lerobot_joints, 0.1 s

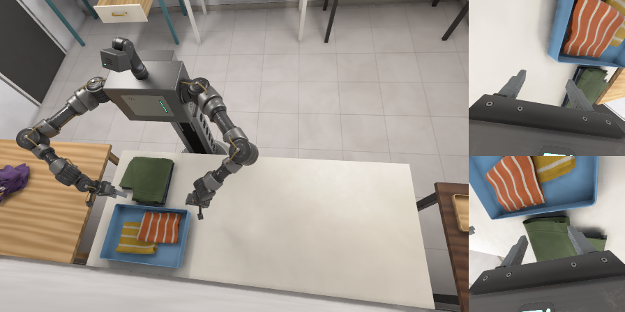R joints 94 41 -110 104 -51 9 -26, 517 -192 986, 0 41 -91, 0 -91 -41, 80. L joints 91 43 -113 100 -47 9 -33, 518 221 946, 0 -41 -91, -1 -91 41, 80. Torso joints 825. Base. Camera 828 631 2270, -41 -16 -90, -12 99 -12
{"right_j1.pos": 93.6, "right_j2.pos": 40.8, "right_j3.pos": -109.8, "right_j4.pos": 103.8, "right_j5.pos": -50.9, "right_j6.pos": 9.4, "right_j7.pos": -26.0, "right_grip.pos": 73, "left_j1.pos": 90.5, "left_j2.pos": 42.6, "left_j3.pos": -113.4, "left_j4.pos": 100.1, "left_j5.pos": -47.0, "left_j6.pos": 9.4, "left_j7.pos": -32.7, "left_grip.pos": 73, "t1.pos": 824.9, "forward.pos": 0.0, "left.pos": 0.0, "turn_left.pos": 0.0}

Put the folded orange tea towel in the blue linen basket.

{"right_j1.pos": 93.8, "right_j2.pos": 40.9, "right_j3.pos": -109.8, "right_j4.pos": 104.0, "right_j5.pos": -51.1, "right_j6.pos": 9.4, "right_j7.pos": -25.9, "right_grip.pos": 73, "left_j1.pos": 90.6, "left_j2.pos": 42.8, "left_j3.pos": -113.4, "left_j4.pos": 100.3, "left_j5.pos": -47.1, "left_j6.pos": 9.4, "left_j7.pos": -32.7, "left_grip.pos": 73, "t1.pos": 824.9, "forward.pos": 0.1, "left.pos": 0.0, "turn_left.pos": 0.0}
